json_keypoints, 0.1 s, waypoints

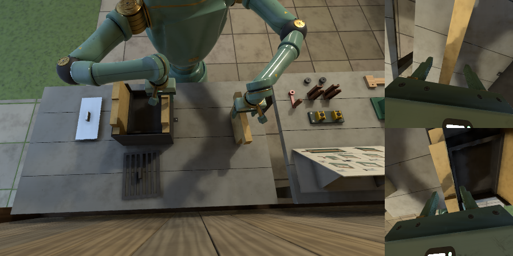R 408 -235 933, 2 0 -100, -34 -94 -1, 52. L 580 65 885, 0 0 -100, -27 -96 0, 75. Base. Camera 813 -272 1645, -32 13 -94, 37 93 0
{"right": {"points": [406.0, -234.8, 1053.1, 420.0, -200.7, 933.4, 395.7, -268.3, 932.9]}, "left": {"points": [579.0, 64.8, 1005.4, 566.8, 19.3, 885.3, 592.3, 110.8, 885.6]}, "base": [0.0, 0.0, 0.000]}

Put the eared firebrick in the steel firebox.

{"right": {"points": [406.2, -235.0, 1104.2, 420.1, -200.7, 984.5, 395.8, -268.3, 983.9]}, "left": {"points": [578.1, 66.2, 966.1, 566.3, 20.6, 845.9, 591.4, 112.2, 846.3]}, "base": [-0.1, 0.3, 0.000]}
